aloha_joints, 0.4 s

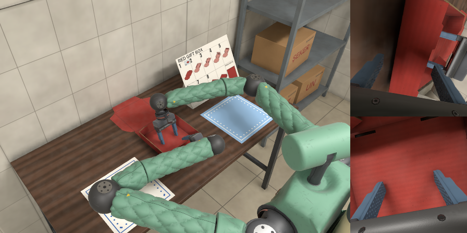R joints 93 24 -92 88 -69 97 -113, 764 6 17, -36 1 -93, 3 100 0, 81. L joints 97 34 -95 138 45 -95 12, 619 14 70, 74 -3 -67, 67 -3 74, 80. Torso joints 455. Base. Camera -81 777 1214, 53 -51 -68, -70 -72 0
[1.694, 0.588, -1.666, 2.407, 0.789, -1.656, 0.203, 0.73, 1.615, 0.421, -1.606, 1.540, -1.199, 1.700, -1.974, 0.73, 0.455, 0.000, 0.000, 0.000]

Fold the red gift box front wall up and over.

[1.695, 0.589, -1.665, 2.408, 0.791, -1.657, 0.203, 0.73, 1.628, 0.416, -1.603, 1.527, -1.221, 1.697, -1.974, 0.73, 0.454, 0.000, 0.000, 0.000]
